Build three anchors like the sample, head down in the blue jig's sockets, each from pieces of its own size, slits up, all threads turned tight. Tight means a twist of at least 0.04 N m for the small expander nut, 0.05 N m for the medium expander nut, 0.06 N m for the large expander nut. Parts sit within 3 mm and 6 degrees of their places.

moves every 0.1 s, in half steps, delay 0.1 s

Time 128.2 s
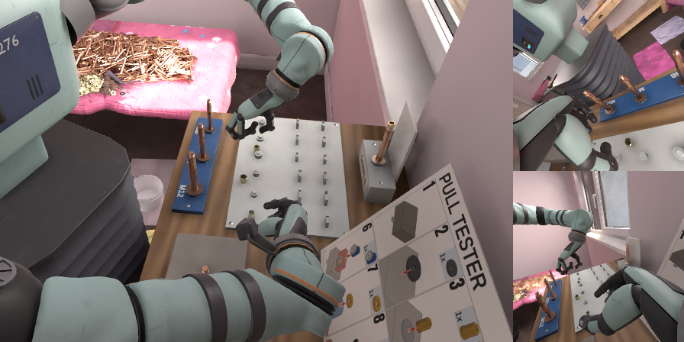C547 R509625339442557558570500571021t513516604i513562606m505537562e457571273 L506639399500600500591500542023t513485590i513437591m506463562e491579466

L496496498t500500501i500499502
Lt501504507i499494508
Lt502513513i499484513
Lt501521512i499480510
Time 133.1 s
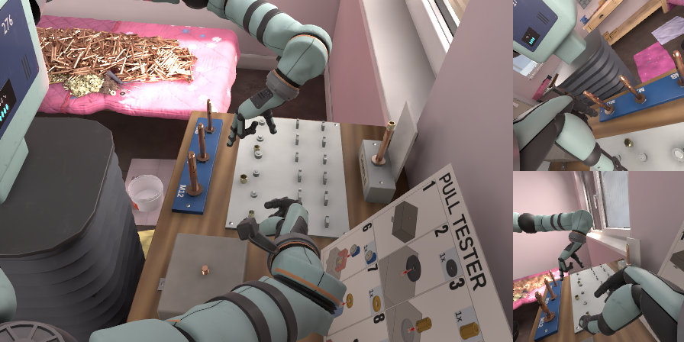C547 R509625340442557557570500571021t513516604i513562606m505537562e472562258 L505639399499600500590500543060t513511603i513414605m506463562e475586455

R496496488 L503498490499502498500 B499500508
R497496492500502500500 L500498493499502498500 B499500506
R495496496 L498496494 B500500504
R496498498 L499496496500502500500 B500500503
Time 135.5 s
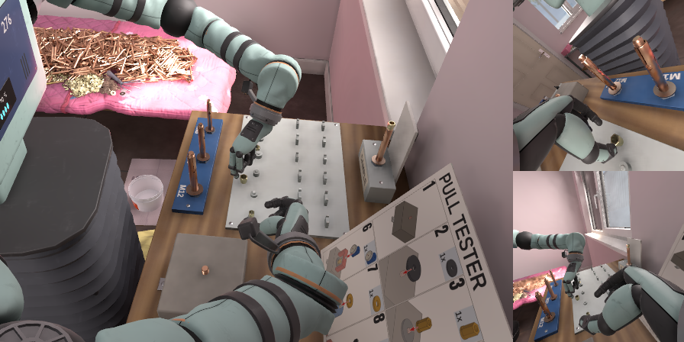C547 R509625340441557557570500572021t513516604i513562606m505537562e472562258 L502658396500600500557500582018t513481604i513439605m505463562e463605460

Lt500495499i500507499m500500499
Lt500499500i500501500m500500501
Lt500495499i500505499m500500499
L498498501t500502501i500498501m500500501
L498498504
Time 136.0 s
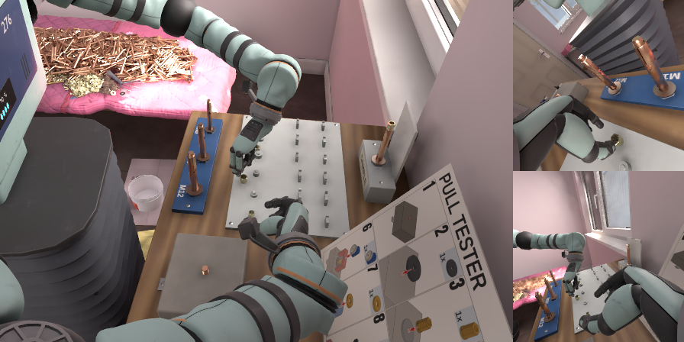C547 R509625340441557557570500572021t513516604i513562606m505537562e472562258 L502658396500600500557500582013t513479604i513443605m505463561e463605460

hold
hold
hold
L497502500
L497508500
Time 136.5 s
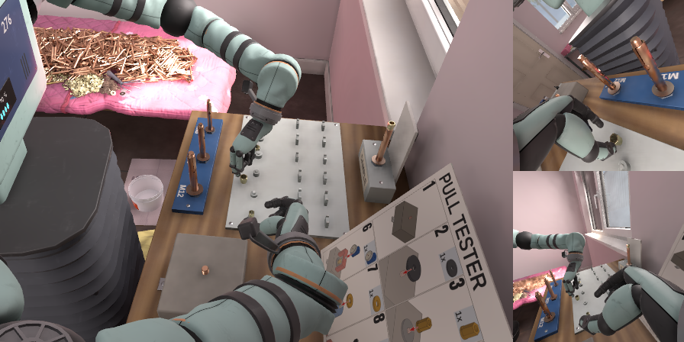C547 R509625340441557557570500572021t513516604i513562606m505537562e472562258 L502658396500600500557500582017t513481605i513441606m505463562e463605460

L499516498
L499522498501500502500
L497522500
L497518500
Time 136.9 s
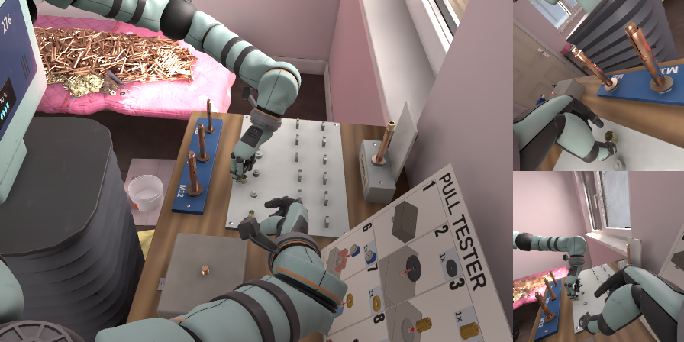C547 R509625340441557557570500572021t513516604i513562606m505537562e472562258 L502663396499600500557500582017t513481605i513441606m505463562e463607459

L498510501
L497504502
hold
hold
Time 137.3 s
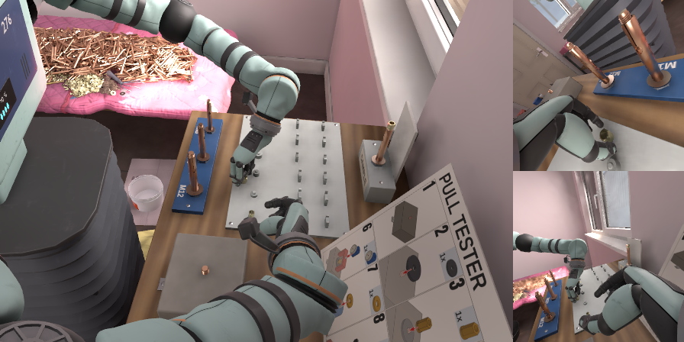C547 R509625340441557557570500572021t513516604i513562606m505537562e472562258 L502665396499600500557500582017t513481605i513441606m505463562e463608458

hold
Lt500494500i500507500
hold
Lt500494500i500507500
Lt500495500i501507500
Lt500495500i501507500
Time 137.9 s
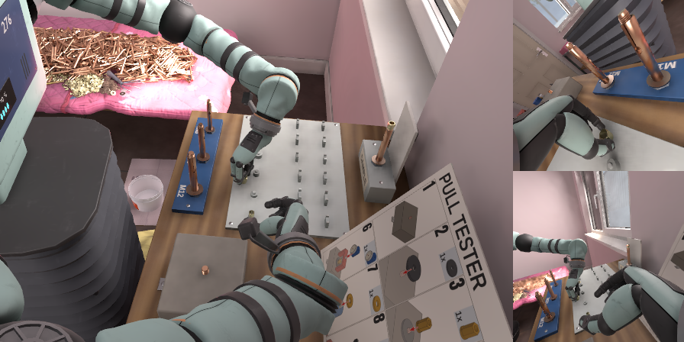C547 R509625340441557557570500572021t513516604i513562606m505537562e472562258 L502665396499600500557500582008t513475605i513448606m505463562e463608458

Lt500498499i500504499
Lt500494498i500507497m500500499
Lt501489497i501510496m500500497
Lt501487496i502511496
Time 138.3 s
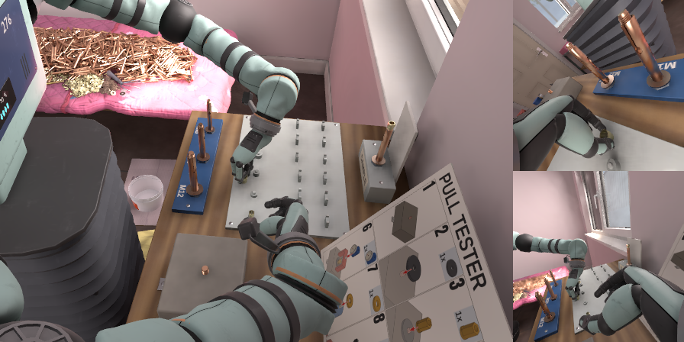C547 R509625340441557557570500572021t513516604i513562606m505537562e472562258 L502665396499600500557500582006t513475605i513451606m505463562e463608458

Lm500500497
L497494500t501487496i502511496m500500497
L497492500t501488497i502512496
L498486501
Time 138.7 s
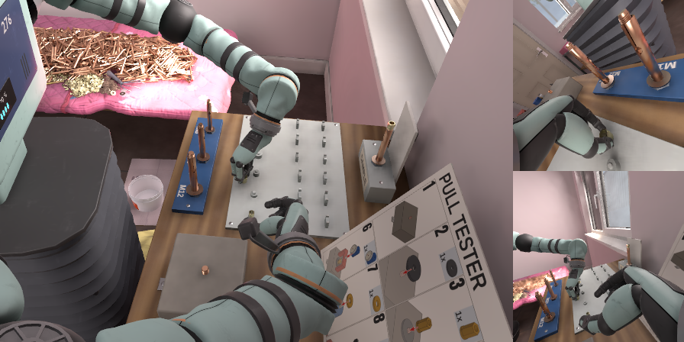C547 R509625340441557557570500572021t513516604i513562606m505537562e472562258 L502664396499600500557500582005t513474604i513451606m505463558e463608458

L498480501m500500497
L498478501
L498480501
L497484500m500500498
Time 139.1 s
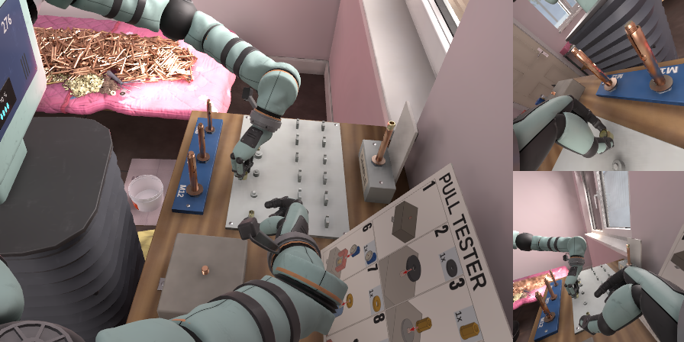C547 R509625340441557557570500572021t513516604i513562606m505537562e472562258 L502661396500600500557500582005t513474605i513451606m505463555e463606459

hold
hold
hold
L490484497500494500500
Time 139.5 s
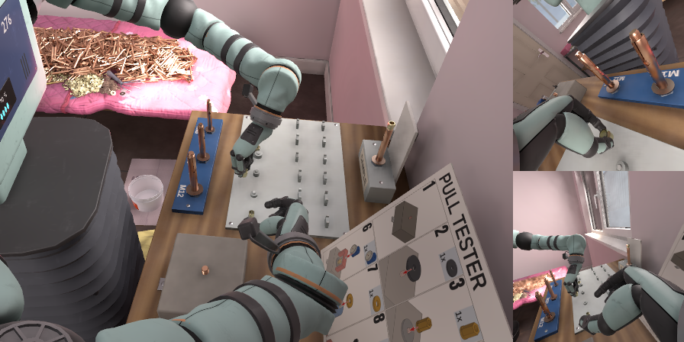C547 R509625340441557557570500572021t513516604i513562606m505537562e472562258 L502660396499600500557500582005t513474605i513451606m505463554e463606460

L481466494500488500500
L467446492500480500500
L453428487500470500500e470508534
L444420481500462500500
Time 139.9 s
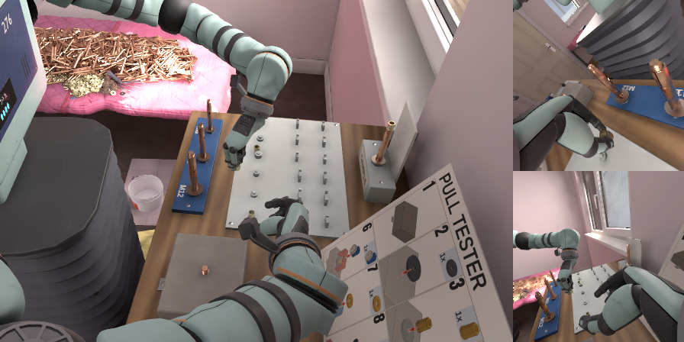C547 R509625340441557557570500572021t513516604i513562606m505537562e472562258 L496649393500600501544500590005t513474605i513451606m505463554e459606466

L438420478498458501500
L434430476498456501500
L435444475498456501500
L446464480497464502500
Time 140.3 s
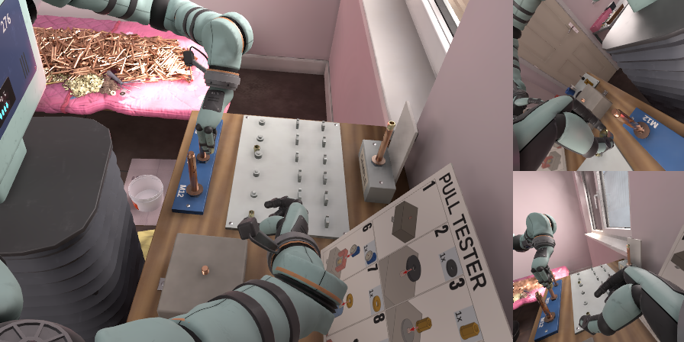C547 R509625340441557557570500572021t513516604i513562606m505537562e473562259 L482634388500600500512500599005t513474605i513451606m505463554e452609471

L461484486497474502500
L478498494500486503500
L490504497501494502500
hold
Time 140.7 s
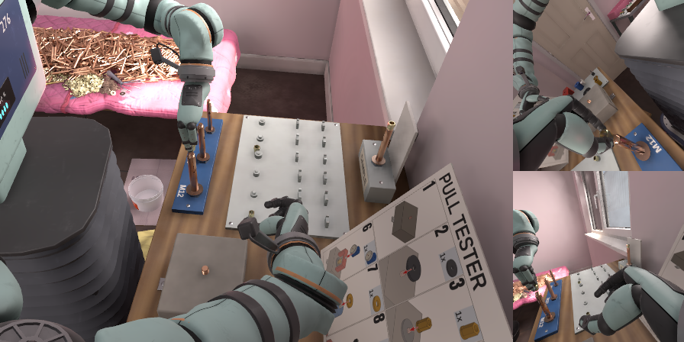C547 R509625340441557557570500572021t513516604i513562606m505537562e473562259 L477633386499600500499500600005t513474605i513451606m505463554e449611472

hold
L498498501
hold
R497498502
R490504514501496502500
R483512527502492503500 L498500501499500498500
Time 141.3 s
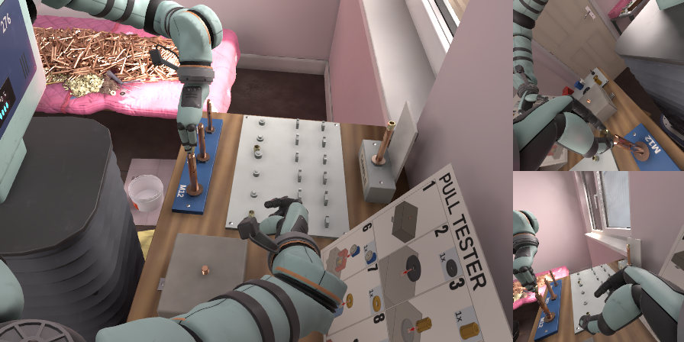C547 R508626341440557557569500573021t513516604i513562606m505537562e473562259 L477633386499600500499500600005t513474605i513451606m505463554e449611472

R472526550503488505500 L497502502
R460536568505482506500 L497502502497500500500
R454542580505478506500 L498504501
R452544584506478508500 L498504501
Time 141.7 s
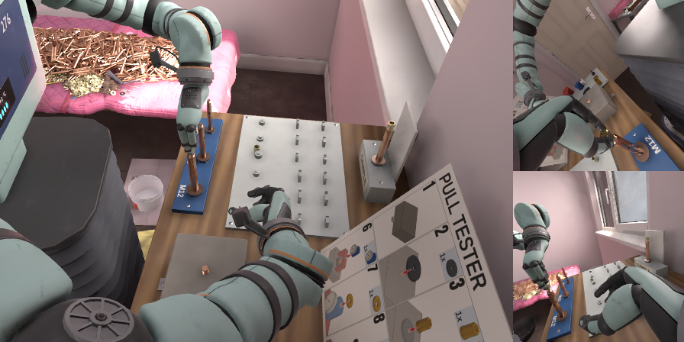C547 R500634355431552550559500581021t513516604i513562606m505537562e480570268 L477634386499600498499502600005t513474605i513451606m505463554e448612472

R451544582506480508500
R452540581505482506500 L497498500500502500500
R454536577503486505500 L497498500500508500500
R457530570501492502500 L498498501500518500500
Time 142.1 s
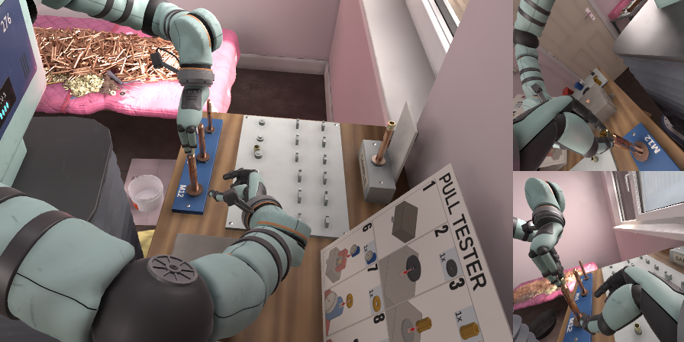C547 R490643372421546541547500589021t513516604i513562606m505537562e486581283 L477635386499600498502502600005t513474605i513451606m505463554e448612472

R459522559 L498498501500534500500
R462516550500500500500 L497500500500550500500
R464510536 L496500498500572500500
R466508524 L497498500500590500500
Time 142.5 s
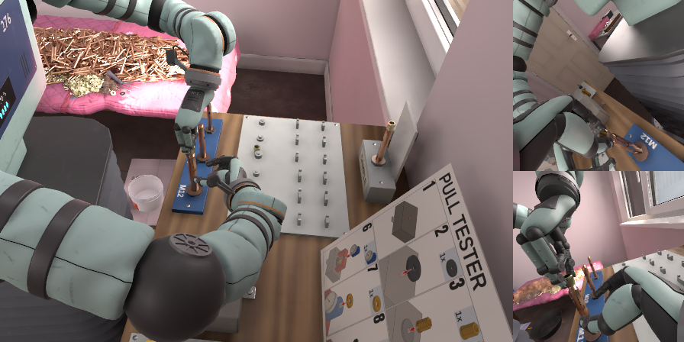C547 R482648384420546540545501589021t513516604i513562606m505537562e487587290 L476635386499600498539502592005t513474605i513451606m505463554e455607470

R467504516 L499498498500600500500
R472502513 L499498498500600500500
R477502509 L498498501500600500500e565438439
R483500507 L497498502500600500500
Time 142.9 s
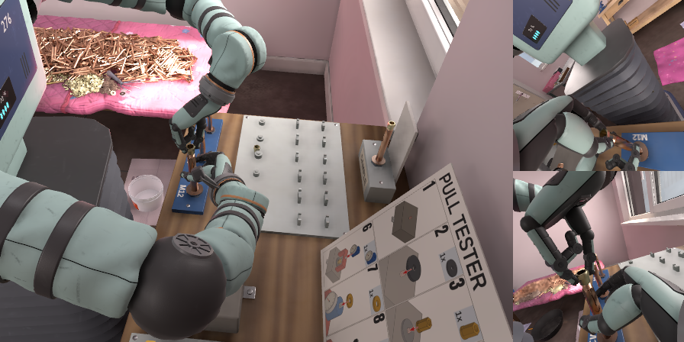C547 R476649387421546540545500589021t513516604i513562606m505537562e486589291 L476635387498600500592502540005t513474605i513451606m505463554e470593459

L497498500499600498500
L497498500499600498500
R497498500 L498498501500602500500
L498498501500600500500
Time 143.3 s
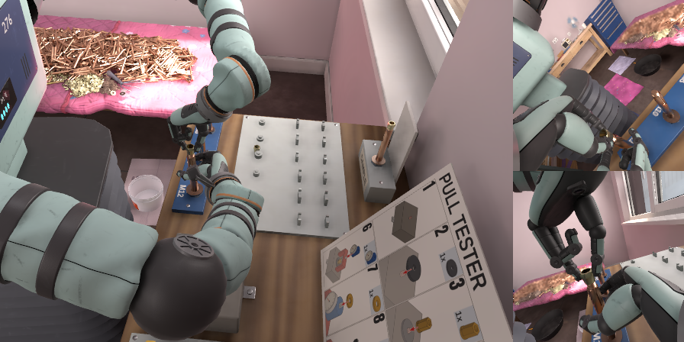C547 R475649387421546540545500589021t513516604i513562606m505537562e486589291 L476635387498600501594502465005t513474605i513451606m505463554e480576443

L498498501500600500500
L498498501499600498500
L498498501499600498500e503444446
L497498502500600500500
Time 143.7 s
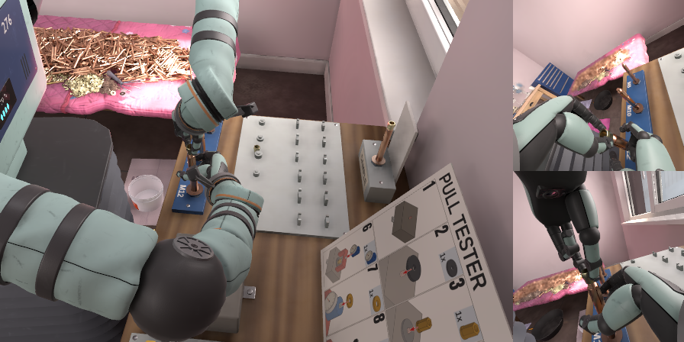C547 R475649387421546540545500589021t513516604i513562606m505537562e486589291 L476635387500600502543502410005t513474605i513451606m505463554e482562429

L498498501500600500500
L498498501500600500500t502488496i502511496m500499499
L498498501500600500500
L497498500500598500500
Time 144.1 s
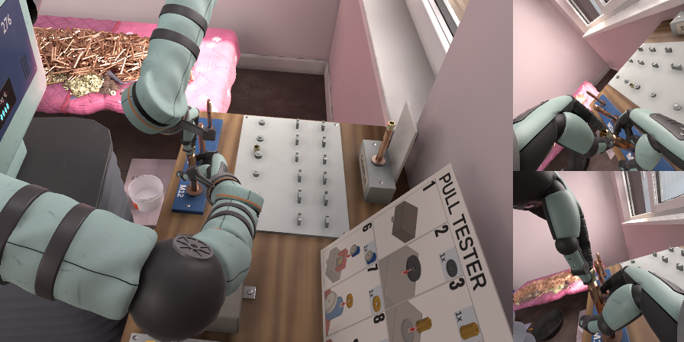C547 R475649387421546540545500589021t513516604i513562606m505537562e486589291 L477635387501600502468502405005t514474605i514450606m505462553e481550421

L499498498500598500500e491464501
L500498500500594500500
L498498501500572500500
L497498502500546500500
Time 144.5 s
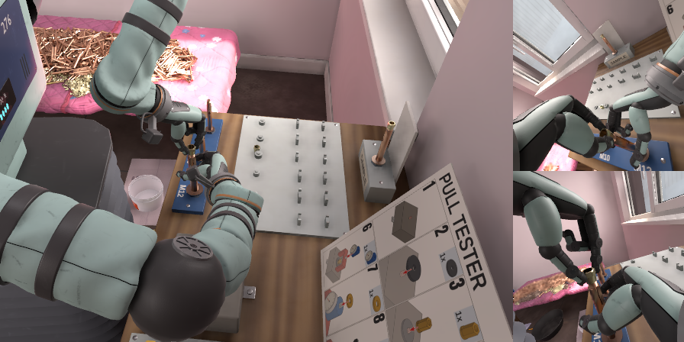C547 R475649387421546540545500589021t513516604i513562606m505537562e486589291 L477635387502600501416502446005t514473604i514450606m505462553e479542422

L497498500500522500500
L497498500
hold
hold
hold
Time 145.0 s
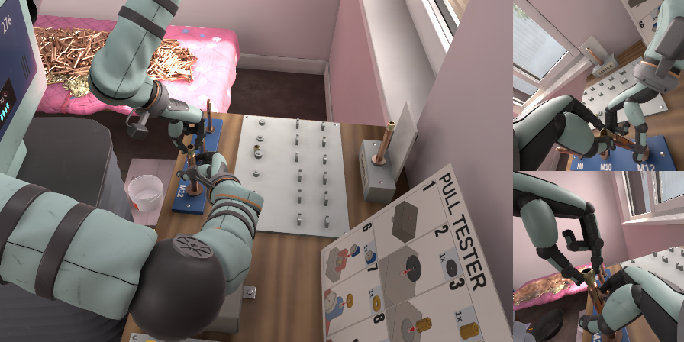C547 R475649387421546540545500589021t513516604i513562606m505537562e486589291 L477635387502600501411502455005t514473604i514450606m505462553e478541422

hold
R498496504
hold
R498498501
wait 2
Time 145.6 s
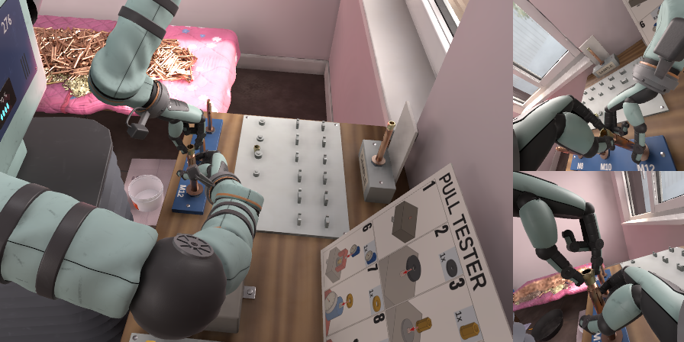C547 R475649388421546540545500589021t513516604i513562606m505537562e487589291 L477635387502600501411502455005t514473604i514450606m505462553e478541422

Rt500503500i500496500 L498498501500496500500t500491498i501509497
R499498498t500509500i500491500 L498498501500492500500t500497499i500503499
Rt500508500i500492500 L498498501499488498500t500501500i500499500
Rt500505499i501494499m500500499 L498498501500480500500t500501500i500499500
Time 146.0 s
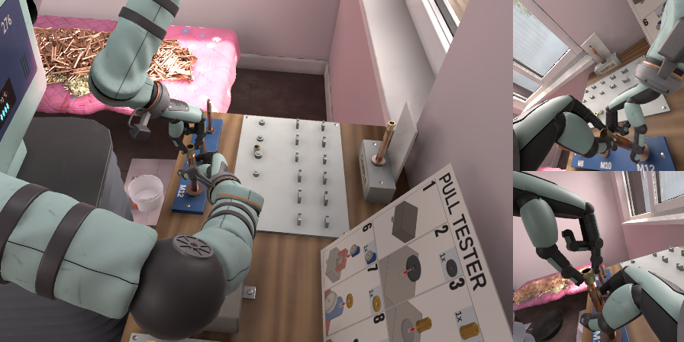C547 R475649387421546540545500589011t513522605i513556606m505537562e487589291 L477635387502600501414502450007t514475605i514449606m505462553e478541422

Rt500501500i500497500m500500501 L497498500500460500500t500502500i500498500
Rt500503500i500496500m500500501 L499498498500440500500t501502500i500498500
Ri500497500 L500498500500420500500t501505500i500493500m500500501
Rt500504500 L497498500502408499500t499504500i499495500m500499503
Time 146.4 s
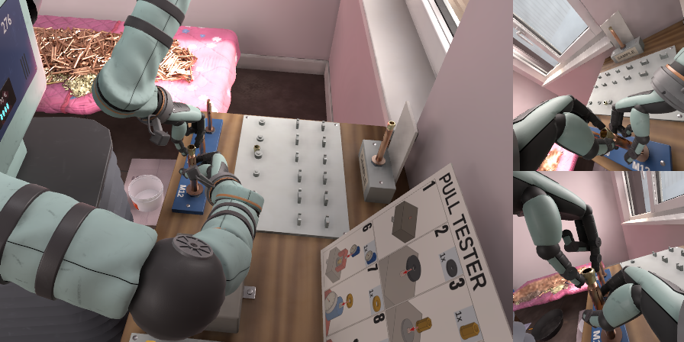C547 R475649387421546540545500589006t513525604i513551606m505537563e487589291 L477635387501600502443502418011t514478605i514446606m505462553e480546420

Rt500503499i501496499m500500499 L497498500502404499500m500502506e511548509
Rt500507498i501492497m500500498 L497496500499402498500t499499500m500502506
Rt499500500i500499500m500500499 L498498501499402498500m500501503
Rt500503499i500498499 L498498501500402500500m500500502
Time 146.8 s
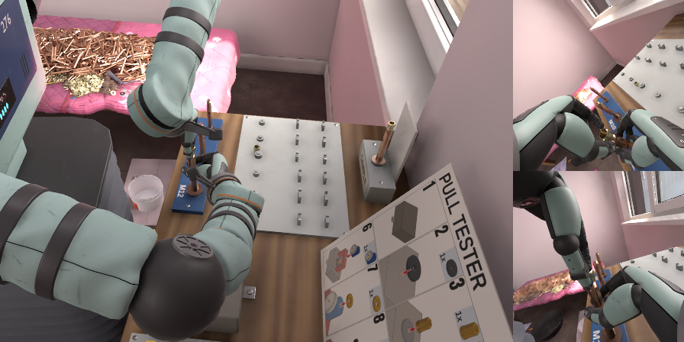C547 R475649387421546540545500589000t513530603i514546604m505537562e486589291 L477635387500600503515502401014t513479605i513442606m505464559e482557424

Rt501506498i501495498m500500497 L498498501502404499500m500500502
Rt500499501i499504501m500500501 L498498501500404497500m500500503e500564554
Rt499497502 L496498501499402498500
Rt499495502i499507502m500500502 L497498502499402498500
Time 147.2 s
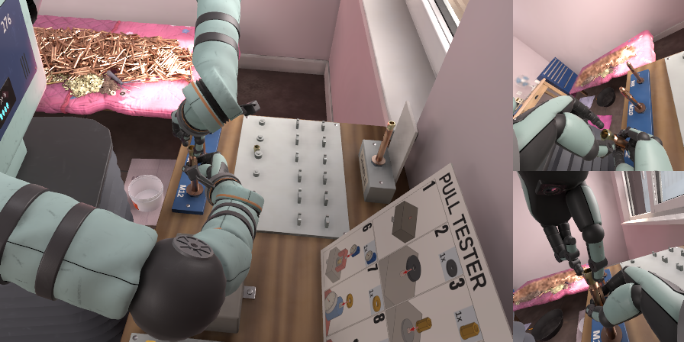C547 R475649387421546540545500589000t513530604i513548605m505536562e486589291 L477635386499600503579502438013t513478605i513442606m505464561e482570436

Rt500498501i500503501 L498498501499404498500
Ri500501500 L498498501500402500500
L498498501502402499500e462578571
L498498501502402499500
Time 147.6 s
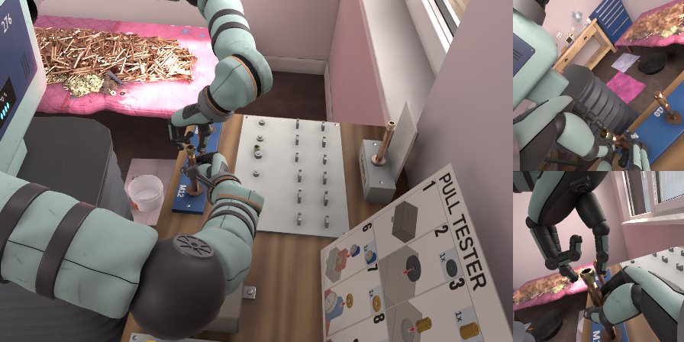C547 R475649387421546540545500589003t513528605i513551605m505537562e486589291 L477635386498600502600501508013t513478605i513442606m505464562e476586452

L497500500499402498500
L497498500499402498500
L496498501502402499500
L497498500502402499500e432560546
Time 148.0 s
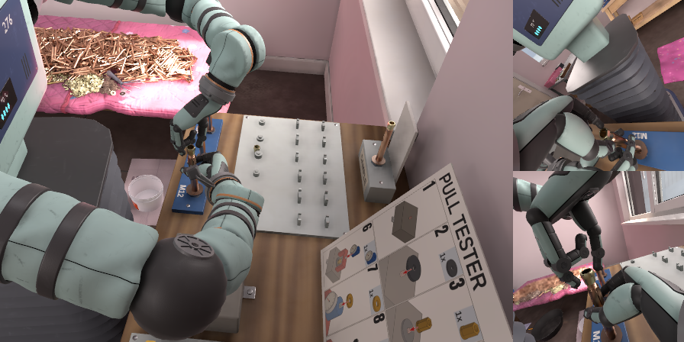C547 R475649387421546540545500589003t513528605i513551605m505537562e487589291 L477635387499600501567500574013t513478605i513442606m505464562e463601465

L497498500499402498500
L497498500499406498500
L499498498499428498500
L499498498500454500500
